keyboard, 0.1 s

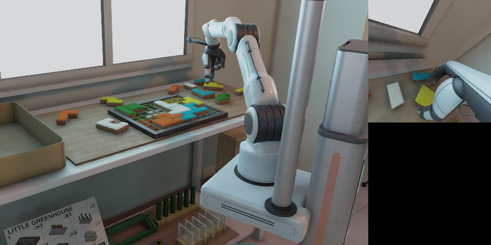R 148 501 1903, 0 100 -1, 19 1 98, 81, tips 21 15 177, 33 118 178, 9 118 178, -14 57 94, -30 55 85. Base. Camera 570, 2 37 93, 100 -4 0

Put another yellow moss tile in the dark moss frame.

> f1
